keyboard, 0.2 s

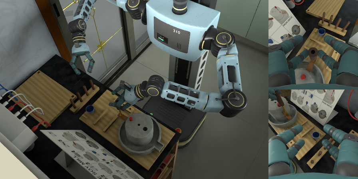R -320 956 773, 11 53 -84, -99 0 -13, 41, tips 19 -28 131, 19 29 132, -19 28 131, -19 -28 131. L -156 961 599, -80 60 10, 15 3 99, 42, tips 19 29 131, 19 -29 131, -19 -17 131, -19 16 131. Base. Camera 1996, -6 83 56, 100 8 0

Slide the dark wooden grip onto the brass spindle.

L> d1 f11 x1
